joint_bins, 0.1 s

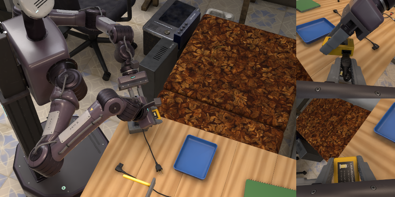R joints 100 136 -65 139 -75 22 -62, 304 -444 113, 64 10 -76, -19 -94 -28, 45. L joints 75 -17 -67 86 -58 -10 -100, 273 -373 123, -19 -82 -54, -98 19 4, 19. Torso joints 520. Camera -206 -1194 1386, 33 52 -79, 84 -54 0

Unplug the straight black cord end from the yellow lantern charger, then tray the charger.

125 126 126 123 130 121 127 80 125 127 125 121 136 130 120 0 128
